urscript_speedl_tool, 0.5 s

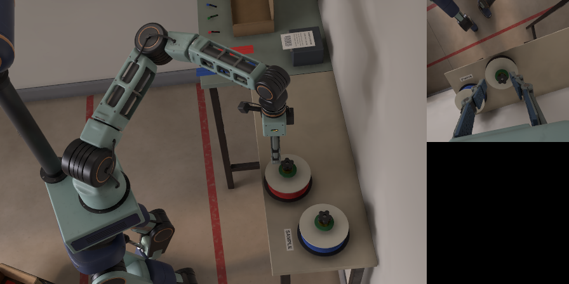R 21 1323 898, 0 100 0, 3 0 100, 60. Camera 2346, -10 81 57, 99 12 0

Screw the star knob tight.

halt
